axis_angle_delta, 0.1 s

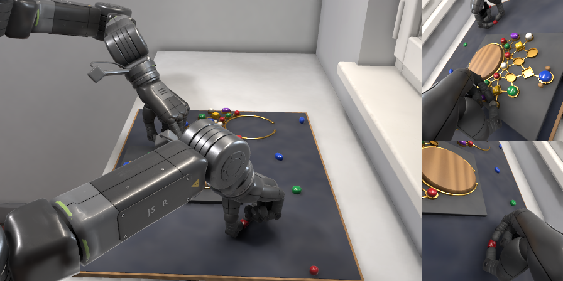R 591 -113 5, 0 0 -100, 59 81 0, 3, tips 17 33 106, 18 60 108, 6 43 74, -10 40 66, -21 39 59. L 431 116 19, 0 0 -100, -83 56 0, 1, tips 18 -35 106, 18 -58 107, 7 -45 63, -10 -43 56, -22 -42 51. Base. Camera 556 -702 491, -3 88 -48, 100 4 1

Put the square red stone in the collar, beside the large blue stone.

right position: 0.0 0.0 0.0; gripper: 0.0; thumb: 0.0 0.0 -0.1; index: 0.0 -0.3 0.0; middle: 0.0 0.0 0.0; little: 0.0 0.0 0.0
left position: 0.0 0.1 0.0; gripper: 0.4; thumb: 0.0 0.1 0.0; index: 0.0 -0.2 0.0; middle: 0.0 0.0 0.0; ring: 0.0 0.0 0.0; little: 0.1 0.1 0.1
base: 0.0 0.0 0.0
